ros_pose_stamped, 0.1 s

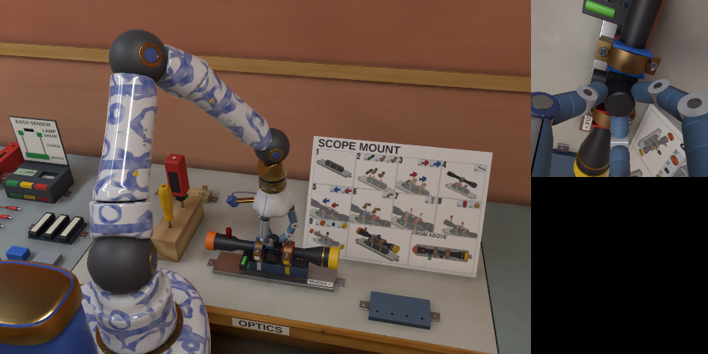R 386 -185 114, 1 0 -100, 97 -24 0, 24, tips 0 -20 147, 18 10 147, -16 10 147. Base. Camera -491 -384 915, 80 19 -57, 22 -98 -3
pose: {position: {x: 0.3857, y: -0.1851, z: 0.1138}, orientation: {x: 0.789, y: 0.615, z: 0.003, w: 0.000}}
gripper: {position: 0.0238}
thumb: {thumb_x: 0.0000, thumb_y: -0.0201, thumb_z: 0.1468}
index: {index_x: 0.0178, index_y: 0.0101, index_z: 0.1466}
middle: {middle_x: -0.0164, middle_y: 0.0098, middle_z: 0.1468}
base: {forward: 0.0000, left: 0.0000, turn_left: 0.000}

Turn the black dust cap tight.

pose: {position: {x: 0.3859, y: -0.1852, z: 0.1136}, orientation: {x: 0.789, y: 0.615, z: 0.003, w: 0.000}}
gripper: {position: 0.0078}
thumb: {thumb_x: 0.0000, thumb_y: -0.0138, thumb_z: 0.1438}
index: {index_x: 0.0114, index_y: 0.0067, index_z: 0.1431}
middle: {middle_x: -0.0099, middle_y: 0.0057, middle_z: 0.1433}
base: {forward: 0.0002, left: -0.0001, turn_left: 0.000}
